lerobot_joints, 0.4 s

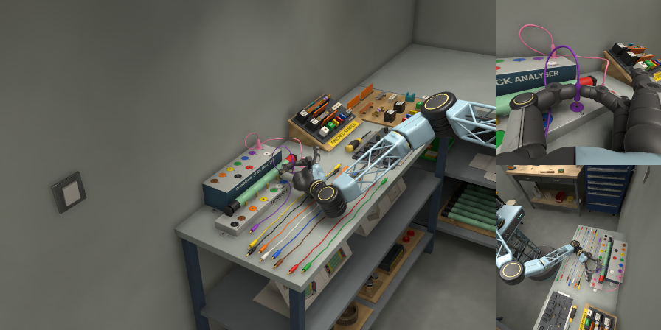R joints 44 100 63 97 -11 -95 25, 905 -143 72, 80 -60 -2, -60 -80 1, 3, tips 0 -15 157, 30 100 175, 0 11 159, -30 95 176. Torso joints 604. Base. Camera 141 1331 1099, 46 -71 -52, -86 -51 -7
{"j1.pos": 43.9, "j2.pos": 100.5, "j3.pos": 62.7, "j4.pos": 97.3, "j5.pos": -11.3, "j6.pos": -95.3, "j7.pos": 24.9, "grip.pos": 2, "thumb_x.pos": 0.0, "thumb_y.pos": -15.0, "thumb_z.pos": 156.9, "index_x.pos": 30.3, "index_y.pos": 100.0, "index_z.pos": 174.6, "middle_x.pos": 0.0, "middle_y.pos": 11.3, "middle_z.pos": 159.4, "ring_x.pos": -30.3, "ring_y.pos": 94.6, "ring_z.pos": 176.0, "t1.pos": 604.1, "forward.pos": 0.0, "left.pos": 0.0, "turn_left.pos": 0.0}

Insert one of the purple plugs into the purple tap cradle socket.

{"j1.pos": 43.6, "j2.pos": 100.9, "j3.pos": 62.3, "j4.pos": 96.6, "j5.pos": -11.6, "j6.pos": -95.1, "j7.pos": 25.3, "grip.pos": 0, "thumb_x.pos": 0.0, "thumb_y.pos": 1.0, "thumb_z.pos": 147.0, "index_x.pos": 30.3, "index_y.pos": 99.7, "index_z.pos": 174.7, "middle_x.pos": 0.0, "middle_y.pos": -14.3, "middle_z.pos": 142.1, "ring_x.pos": -30.3, "ring_y.pos": 95.2, "ring_z.pos": 175.9, "t1.pos": 604.1, "forward.pos": -0.1, "left.pos": 0.0, "turn_left.pos": 0.0}
